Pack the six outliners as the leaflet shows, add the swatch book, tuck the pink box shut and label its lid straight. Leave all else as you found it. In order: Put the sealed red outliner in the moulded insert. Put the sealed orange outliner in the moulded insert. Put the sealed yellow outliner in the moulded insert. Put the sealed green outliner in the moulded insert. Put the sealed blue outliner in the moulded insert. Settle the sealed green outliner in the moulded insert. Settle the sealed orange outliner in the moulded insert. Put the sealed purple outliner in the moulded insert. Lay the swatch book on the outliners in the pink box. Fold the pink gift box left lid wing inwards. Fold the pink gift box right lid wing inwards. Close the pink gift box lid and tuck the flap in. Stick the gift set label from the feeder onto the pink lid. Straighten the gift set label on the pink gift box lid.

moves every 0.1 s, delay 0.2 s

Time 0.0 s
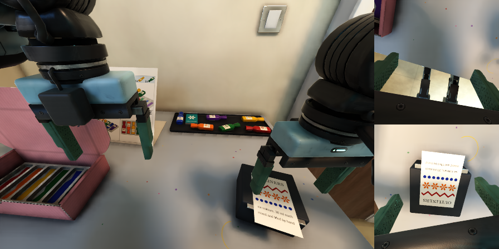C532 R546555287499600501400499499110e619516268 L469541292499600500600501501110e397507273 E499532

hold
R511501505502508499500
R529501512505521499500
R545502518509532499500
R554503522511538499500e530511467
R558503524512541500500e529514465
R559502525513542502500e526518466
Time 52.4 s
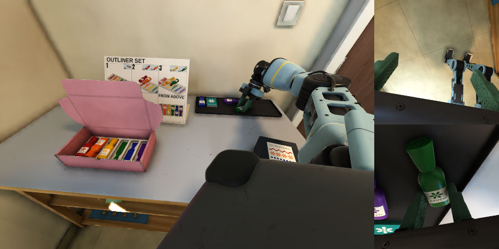C539 R573602408464592485539500408032e595544340 L402563199500600500563500578110e402534126 E448540

hold
R503487501
R503474501500499500500
R494469494504492501500
R482470485509483502500
R473476478512476503500
R467482474514472503500
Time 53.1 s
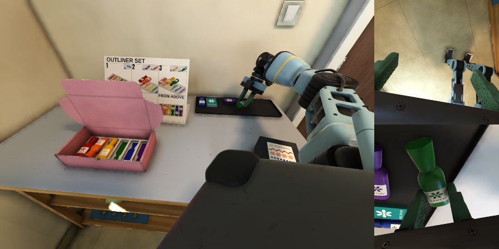C539 R572592406465593486547505412032e597543339 L402563199500600500563500578110e403534126 E448540

R461486471516468503500e517507485 Le500499500
R456488468517465503500e513507488
R453490466517463502500e508505492
R452491465518462501500e504502496
R452491464518462500500e499501500
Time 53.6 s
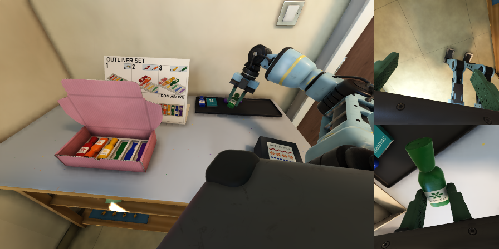C539 R552583391467594495585528456032e608545330 L402563199500600500563500578110e402534126 E448540

R454491463517462499500
R455491463517462498500
R455491463517462497500
R456491462516462496500
R458491461516462495500
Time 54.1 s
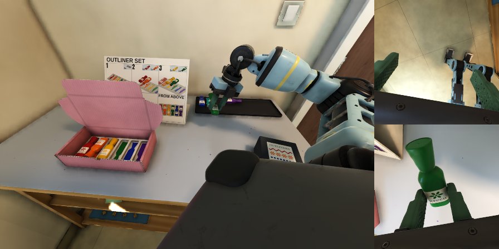C539 R527578372470595505591527533032e608545330 L402563199500600500563500578110e403534126 E448540

R460490460516462494500
R462489460515462493500
R462491462514462491500
R461493466514463490500e453482523
R459496471514463489500e447479521
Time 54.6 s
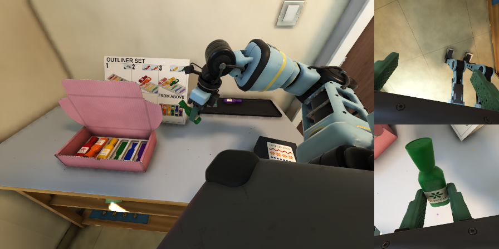C539 R505573350474596515546498589032e595540340 L402563199500600500563500578110e403534126 E448540

R457498477513463488500e442480518
R455502483512463486500e435482513
R451505489512463486500
R449509495511463485500
R447511499510463483500
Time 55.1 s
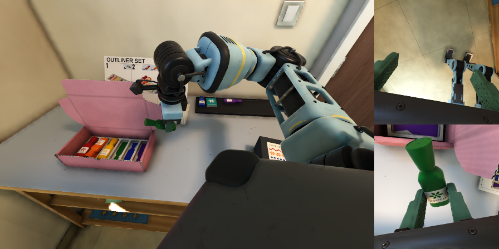C539 R481572338484596524474472593032e565530351 L402563199500600500563500578110e403534126 E448540

R446513502508464482500
R445513505508464481500e438496487
R446514507507464481500e440497482
R447514508506466482500e442501478
R455512507504472484500e453501478
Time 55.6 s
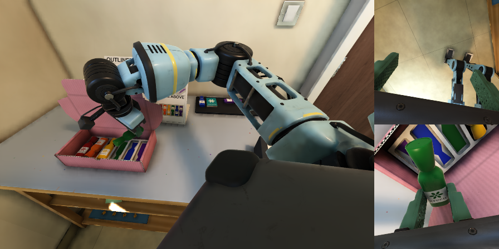C539 R452578338497594534414480548032e528526348 L402563199500600500563500578110e403534126 E448540

R468509505503479488500e466503482
R482504503501487493500
R494501502
hold
hold
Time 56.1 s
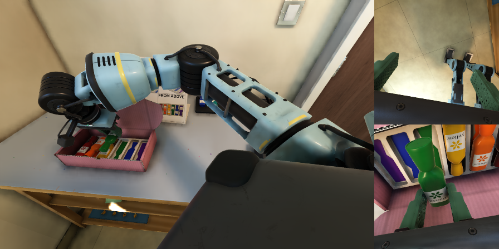C539 R434582341504592539400501509032e506527338 L402563199500600500563500578110e403533126 E448540

hold
R500514501
R500527502500501500500
R501531503
R501527504
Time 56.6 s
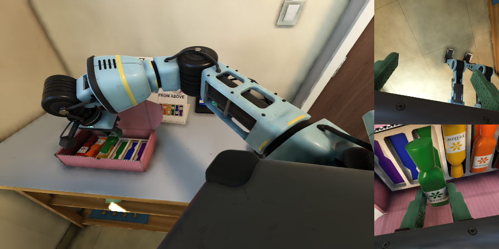C539 R434586341504592538400500510032e506528339 L402563199500600500563500578110e403533126 E448540

R501522503
R500515502500501500500
R500508502
R500503502
hold
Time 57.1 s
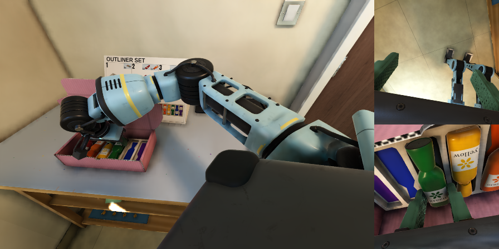C539 R434598343505592538401500511032e505535339 L402563199500600500563500578110e403533126 E448540

R501501501501500500510
R500500501501500500507
R500500500
hold
hold
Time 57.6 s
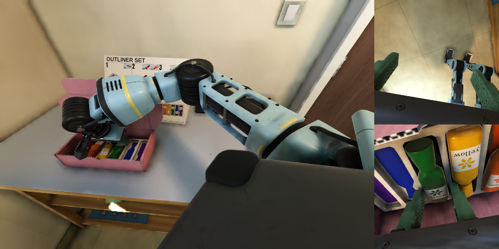C539 R435598344505592539401500511039e505535339 L402563199500600500563500578110e403533126 E448540

hold
R500487498
R501473495500501501500
R513466492499506504500
R528467491498513507500
R545472492498520512500
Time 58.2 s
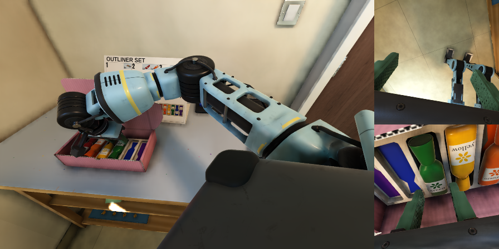C539 R435593342504592539401500511039e506532339 L402563199500600500563500578110e403533126 E448540

R556479493497525515500e557489522
R563486494496528515500
R564490495495529515503
R565494500494532516500
R564496507493535517500
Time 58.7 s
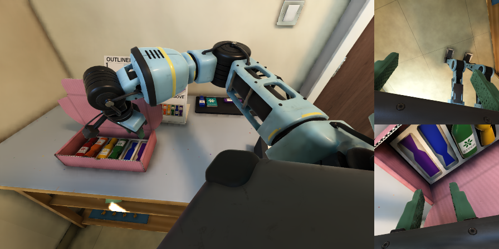C539 R459579338497594535414480547039e531526349 L402563199500600500563500578110e403534126 E448540

R560499517492537517500
R555501526491539517500e578515488
R549504534491540516500
R544506540490540516500
R538508547489540515500
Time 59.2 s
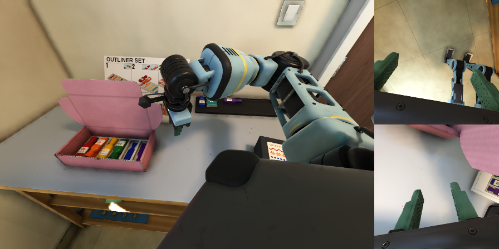C539 R492578344486595527470470590042e572534350 L402563199500600500563500578110e403534126 E448540

R534509552489539514500
R530511555488539514500
R527511557488539513500
R524510558488539511500
R522510559488538509500
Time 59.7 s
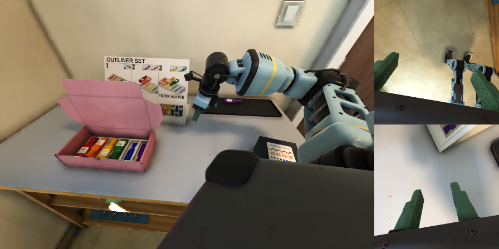C539 R512583369477595521546492588042e598542339 L402563199500600500563500578110e403534126 E448540

R519510561488538507500
R515508560488537503500
R507504553491532496500e461491522 Le501500500
R499500547494526491500e450489525
R494497541496521488500e443489523
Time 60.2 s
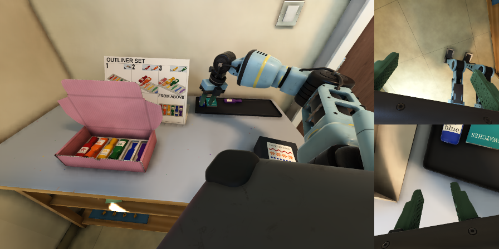C539 R524588402475596515592519534042e593542341 L402563199500600500563500578110e402534126 E448540

R493498532497517487500e443491519
R492497523499511488500e451492512
R494498512501505493500e472496506
Re491499502
hold
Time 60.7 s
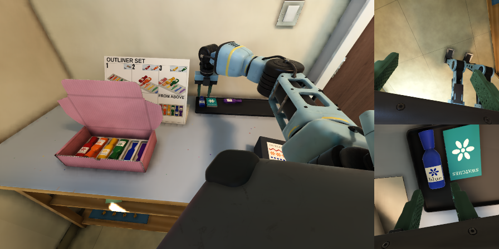C539 R523588422498599511600502496042e566537351 L402563199500600500563500578110e403534126 E448540

hold
hold
hold
hold
R499500500
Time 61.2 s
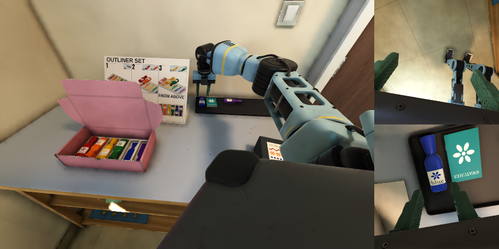C539 R522587422500599513600500495042e564536352 L402563199500600500563500578110e403534126 E448540

hold
hold
hold
R500511500
R500522500500501500500
R501526501
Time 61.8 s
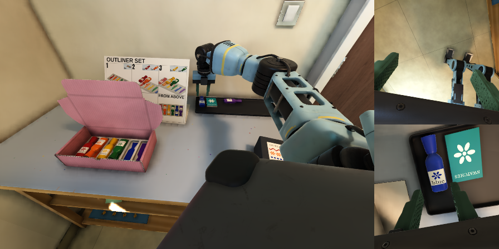C539 R522587423500599513600500495042e564536352 L402563199500600500563500578110e403534126 E448540

R501524503
R500519503
R500514502500500500495
R497507502
R495502501
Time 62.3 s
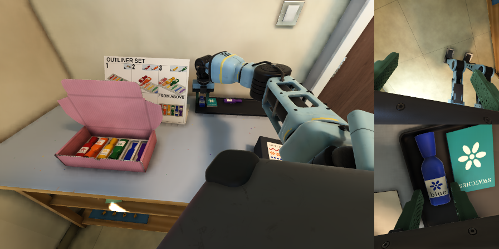C539 R522600424501599513600500494042e563541352 L402563199500600500563500578110e403534126 E448540

R496500500
R499501500
R500504500
R500506500
hold
